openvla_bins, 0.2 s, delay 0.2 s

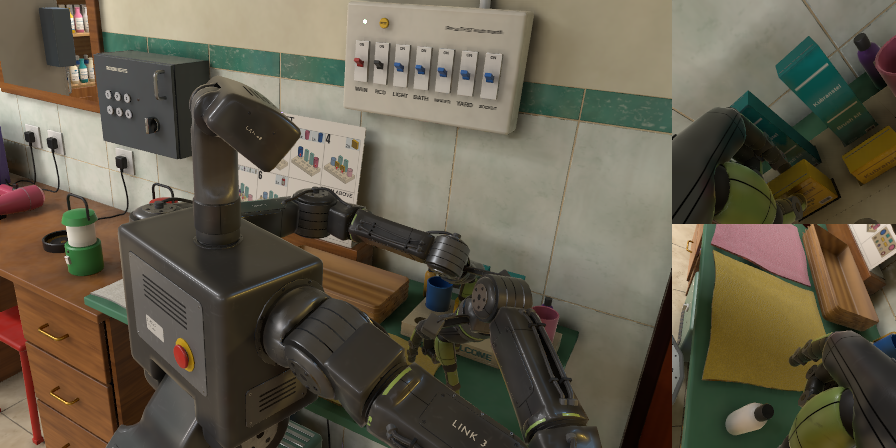R 157 249 951, -4 92 39, -47 -36 81, 72, tips 15 -12 123, 15 105 123, 7 43 74, -10 40 66, -21 39 59. L 279 168 1232, 4 81 58, -52 52 -68, 8, tips 16 -30 124, 16 -60 125, 6 -45 62, -10 -43 56, -22 -42 51. Base. Camera 1559, 4 -92 -39

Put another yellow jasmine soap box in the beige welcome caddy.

128 128 128 128 128 128 191 128 128 128 128 128 128 128 128 128 128 128 128 128 128 128 128 130 129 128 128 128 0 128 128 128 128 128 128 128 128 128 128 128 128 128 128 128 128 128 128
